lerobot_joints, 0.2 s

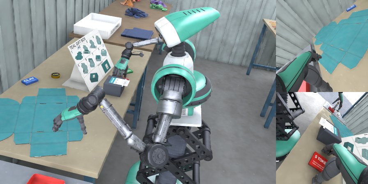R joints 80 93 -90 106 126 -60 -81, 388 -357 813, 0 2 -100, 20 98 2, 90, tips 15 -7 124, 21 97 125, 4 100 125, -13 98 122, -28 102 103. L joints 10 45 25 125 50 -94 9, 450 392 929, 0 0 -100, -100 0 0, 96, tips 15 12 123, 21 -106 124, 4 -106 125, -13 -107 122, -28 -104 102. Torso joints 204. Base. Camera 100 1282 1683, 9 -86 -50, -98 -17 12
{"right_j1.pos": 80.3, "right_j2.pos": 92.8, "right_j3.pos": -89.7, "right_j4.pos": 106.4, "right_j5.pos": 125.6, "right_j6.pos": -59.5, "right_j7.pos": -81.4, "right_grip.pos": 94, "right_thumb_x.pos": 14.9, "right_thumb_y.pos": -7.2, "right_thumb_z.pos": 124.0, "right_index_x.pos": 21.3, "right_index_y.pos": 97.0, "right_index_z.pos": 125.5, "right_middle_x.pos": 3.8, "right_middle_y.pos": 99.6, "right_middle_z.pos": 125.2, "right_ring_x.pos": -12.6, "right_ring_y.pos": 98.2, "right_ring_z.pos": 121.8, "right_little_x.pos": -27.7, "right_little_y.pos": 102.0, "right_little_z.pos": 103.4, "left_j1.pos": 10.2, "left_j2.pos": 45.0, "left_j3.pos": 25.1, "left_j4.pos": 124.9, "left_j5.pos": 50.3, "left_j6.pos": -94.4, "left_j7.pos": 9.2, "left_grip.pos": 100, "left_thumb_x.pos": 15.0, "left_thumb_y.pos": 12.0, "left_thumb_z.pos": 123.1, "left_index_x.pos": 21.1, "left_index_y.pos": -105.6, "left_index_z.pos": 124.2, "left_middle_x.pos": 4.0, "left_middle_y.pos": -106.2, "left_middle_z.pos": 125.3, "left_ring_x.pos": -12.6, "left_ring_y.pos": -106.9, "left_ring_z.pos": 121.5, "left_little_x.pos": -28.2, "left_little_y.pos": -104.4, "left_little_z.pos": 102.2, "t1.pos": 204.1, "forward.pos": 0.0, "left.pos": 0.0, "turn_left.pos": 0.0}

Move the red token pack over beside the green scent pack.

{"right_j1.pos": 80.6, "right_j2.pos": 93.0, "right_j3.pos": -89.3, "right_j4.pos": 106.6, "right_j5.pos": 125.4, "right_j6.pos": -60.0, "right_j7.pos": -80.9, "right_grip.pos": 85, "right_thumb_x.pos": 15.0, "right_thumb_y.pos": 1.4, "right_thumb_z.pos": 125.9, "right_index_x.pos": 21.3, "right_index_y.pos": 93.0, "right_index_z.pos": 126.5, "right_middle_x.pos": 3.8, "right_middle_y.pos": 95.6, "right_middle_z.pos": 125.2, "right_ring_x.pos": -12.6, "right_ring_y.pos": 98.4, "right_ring_z.pos": 121.8, "right_little_x.pos": -27.8, "right_little_y.pos": 98.5, "right_little_z.pos": 105.3, "left_j1.pos": 10.2, "left_j2.pos": 45.0, "left_j3.pos": 25.1, "left_j4.pos": 124.9, "left_j5.pos": 50.3, "left_j6.pos": -94.4, "left_j7.pos": 9.2, "left_grip.pos": 100, "left_thumb_x.pos": 15.0, "left_thumb_y.pos": 12.0, "left_thumb_z.pos": 123.1, "left_index_x.pos": 21.1, "left_index_y.pos": -105.6, "left_index_z.pos": 124.2, "left_middle_x.pos": 4.0, "left_middle_y.pos": -106.2, "left_middle_z.pos": 125.3, "left_ring_x.pos": -12.6, "left_ring_y.pos": -106.9, "left_ring_z.pos": 121.5, "left_little_x.pos": -28.2, "left_little_y.pos": -104.4, "left_little_z.pos": 102.2, "t1.pos": 204.0, "forward.pos": 0.0, "left.pos": 0.0, "turn_left.pos": 0.0}
